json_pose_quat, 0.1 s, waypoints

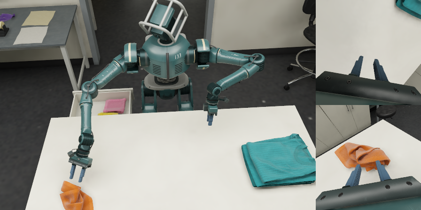R 689 -519 880, 66 -31 -68, -42 -91 1, 43. L 397 220 931, 26 -8 -96, 97 0 26, 31. Base. Camera 1572 -74 2281, -70 0 -71, 4 100 -4
{"right": {"position": [0.689, -0.519, 0.880], "rotation": [0.090, 0.895, -0.195, 0.390], "gripper": 0.043}, "left": {"position": [0.397, 0.220, 0.931], "rotation": [0.123, 0.705, 0.696, 0.064], "gripper": 0.031}, "base": [0.000, 0.000, 0.000]}

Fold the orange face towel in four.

{"right": {"position": [0.704, -0.498, 0.878], "rotation": [0.087, 0.891, -0.182, 0.408], "gripper": 0.023}, "left": {"rotation": [0.126, 0.704, 0.695, 0.068]}}
